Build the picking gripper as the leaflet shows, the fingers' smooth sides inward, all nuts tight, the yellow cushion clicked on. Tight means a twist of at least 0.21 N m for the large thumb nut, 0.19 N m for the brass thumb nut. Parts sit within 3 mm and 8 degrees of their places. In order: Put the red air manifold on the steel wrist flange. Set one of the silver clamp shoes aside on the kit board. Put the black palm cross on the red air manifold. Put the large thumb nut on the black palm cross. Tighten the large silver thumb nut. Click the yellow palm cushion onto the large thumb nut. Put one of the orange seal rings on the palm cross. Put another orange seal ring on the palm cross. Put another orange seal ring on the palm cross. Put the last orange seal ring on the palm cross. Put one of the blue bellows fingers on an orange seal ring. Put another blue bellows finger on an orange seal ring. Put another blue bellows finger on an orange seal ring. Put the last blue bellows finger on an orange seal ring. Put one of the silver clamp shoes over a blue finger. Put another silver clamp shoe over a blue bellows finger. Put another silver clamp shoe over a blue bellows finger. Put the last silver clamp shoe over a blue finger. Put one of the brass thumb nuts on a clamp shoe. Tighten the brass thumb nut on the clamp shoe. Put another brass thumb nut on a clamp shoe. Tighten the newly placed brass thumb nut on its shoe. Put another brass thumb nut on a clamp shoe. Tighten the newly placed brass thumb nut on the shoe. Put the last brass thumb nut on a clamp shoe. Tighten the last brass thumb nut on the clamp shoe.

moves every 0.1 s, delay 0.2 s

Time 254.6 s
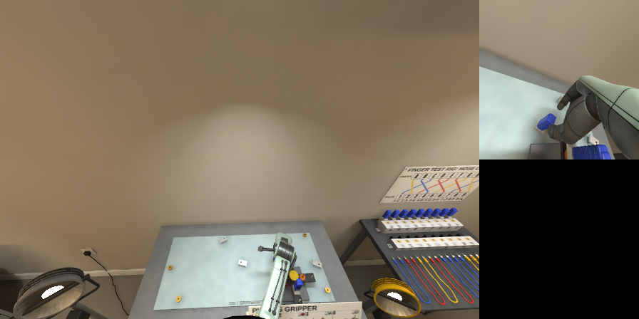C536 R550736363500600500536500593024t519526649i519586650m508552589r487548579e507671256

R500513500
R500517500
R500517500
R500514500
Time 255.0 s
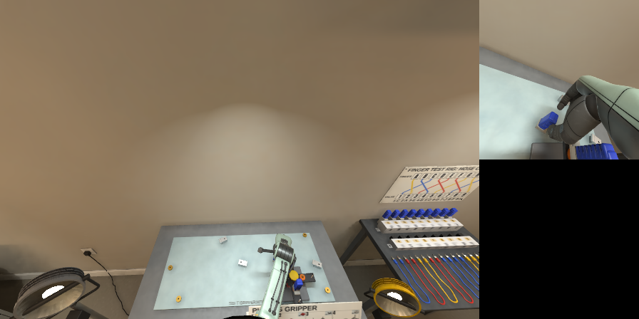C536 R550740363500600499536501593024t519526649i519586650m508552589r487548579e507671256

R500510500
R500505500500499500500
hold
R500500500
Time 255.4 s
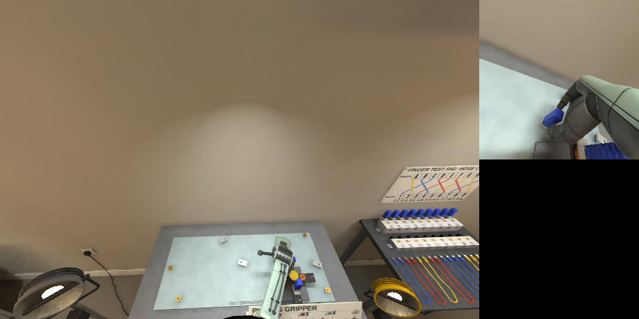C536 R550745363500600499536501593024t519526649i519586650m508552589r487548579e508671257

hold
Rt500502500i501496500
Rt500505500i501493500
Ri501493500
Rt500504500i501493500
Rt500504500i501493500
